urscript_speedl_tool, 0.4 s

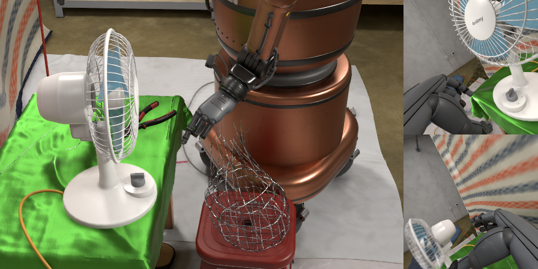R -296 567 1358, 51 23 -83, -84 -9 -54, 81, tips 13 -10 103, 18 89 104, 3 90 105, -11 90 102. L -39 770 1053, -51 86 -4, 38 27 89, 34, tips 13 -7 104, 12 -71 105, 5 -37 63, -8 -34 56. Camera 1367, -1 59 81, 100 2 0

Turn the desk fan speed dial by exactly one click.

speedl(in_tool([0.000, 0.000, 0.000, 0.00, 0.00, 0.00]), a=5) # right
rq_move(0) # right
set_thumb([0.000, 0.000, 0.000]) # right
set_index([0.000, 0.000, 0.000]) # right
set_middle([0.000, 0.000, 0.000]) # right
set_ring([0.000, 0.000, 0.000]) # right
speedl(in_tool([0.030, -0.014, 0.104, -0.11, -0.31, 0.23]), a=5) # left
rq_move(147) # left
set_thumb([0.000, 0.000, 0.000]) # left
set_index([0.000, 0.000, 0.000]) # left
set_middle([0.000, 0.000, 0.000]) # left
set_ring([0.000, 0.000, 0.000]) # left
